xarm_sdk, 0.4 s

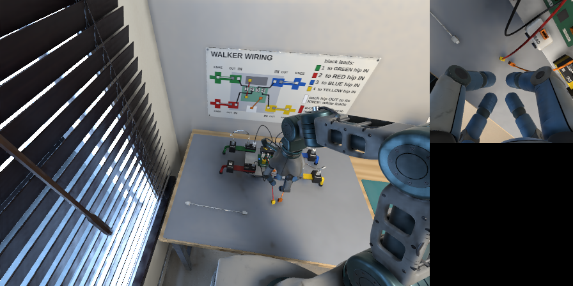R 436 16 164, -6 -5 -100, 15 -99 4, 27, tips 0 -24 157, 22 0 157, 0 22 158, -22 0 157. Base. Camera 17 178 804, 65 13 -75, 19 -98 0
arm.set_servo_cartesian([435.9, 15.9, 163.8, 177.6, 3.6, 8.3])
arm.set_gripper_position(144)
arm.move_thumb(0.0, -24.2, 157.3)
arm.move_index(22.3, 0.0, 157.4)
arm.move_middle(0.0, 21.9, 157.5)
arm.move_ring(-22.5, 0.0, 157.2)
base.move(0.0, 0.0, 0.0)

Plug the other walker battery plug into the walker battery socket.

arm.set_servo_cartesian([432.9, 10.9, 138.7, 174.3, 2.6, -21.9])
arm.move_index(22.5, 0.0, 157.4)
arm.move_middle(0.0, 21.7, 157.4)
arm.move_ring(-22.3, 0.0, 157.3)
